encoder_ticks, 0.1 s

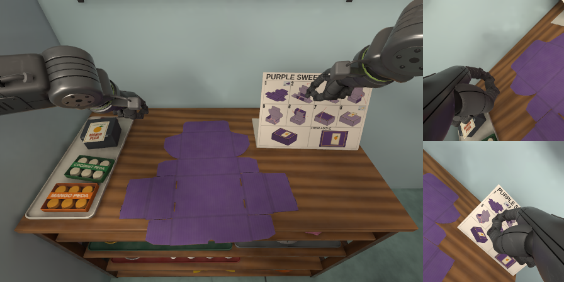R joints 142 63 -124 123 84 -69 59, 477 -241 1213, 0 0 -100, 100 0 0, 0, tips 28 66 80, 25 92 102, 4 33 54, -8 31 50, -18 32 46. L joints 119 55 -111 123 71 -67 68, 502 180 1148, 1 0 -100, -100 7 -1, 0, tips 27 -66 79, 24 -93 102, 5 -34 54, -8 -31 50, -18 -31 46. Torso joints 800. Base. Camera 134 -1 1471, 69 -1 -72, -1 -100 0
3660,2763,640,3448,3007,1261,2724,0,28,66,80,25,92,102,4,33,54,-8,31,50,-18,32,46,3404,2677,780,3443,2851,1284,2825,0,27,-66,79,24,-93,102,5,-34,54,-8,-31,50,-18,-31,46,800,0,0,2048

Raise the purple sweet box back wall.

3661,2762,640,3448,3008,1261,2723,0,28,66,79,25,92,102,4,33,55,-8,31,50,-19,32,45,3316,2655,847,3432,2813,1316,2777,0,27,-65,80,24,-93,102,5,-33,55,-8,-31,50,-18,-31,46,800,0,0,2048
